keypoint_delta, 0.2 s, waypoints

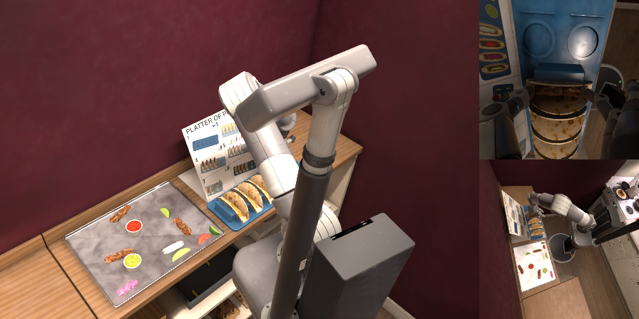R 195 1148 1198, 1 100 -1, 68 -1 -74, 94, tips 0 -60 176, 30 120 161, 0 57 178, -30 119 162. Base. Camera 2083, 4 67 75, 100 -5 0

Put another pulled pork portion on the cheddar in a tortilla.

R492474494498500504504500498t500499500i500504497m500500500r500504496 B500500500
